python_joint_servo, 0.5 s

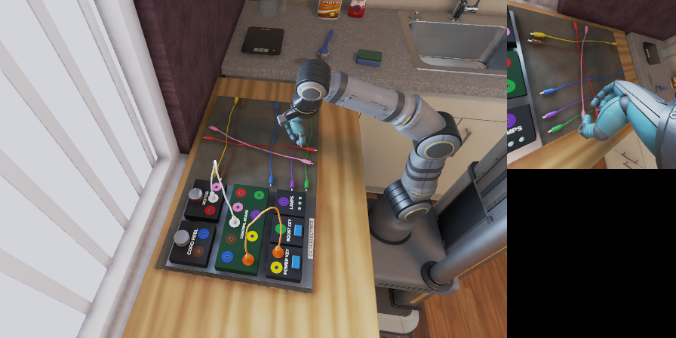R joints -18 2 -19 72 -15 102 55, 399 -23 1045, -26 29 -92, 44 -81 -37, 10, tips 14 23 90, 14 56 91, 5 37 63. Torso joints 357. Base. Camera 436 521 1623, 9 -61 -79, -99 -14 -1
arm.servo_j([-0.321, 0.029, -0.323, 1.256, -0.261, 1.785, 0.960])
arm.gripper.move(0.010)
arm.move_thumb(0.014, 0.023, 0.090)
arm.move_index(0.014, 0.056, 0.091)
arm.move_middle(0.005, 0.037, 0.063)
torso.move(0.357)
base.move(0.000, 0.000, 0.000)

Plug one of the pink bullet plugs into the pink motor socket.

arm.servo_j([-0.315, 0.143, -0.370, 1.256, -0.444, 1.942, 1.119])
arm.move_thumb(0.015, 0.023, 0.091)
arm.move_index(0.014, 0.056, 0.092)
arm.move_middle(0.005, 0.036, 0.063)
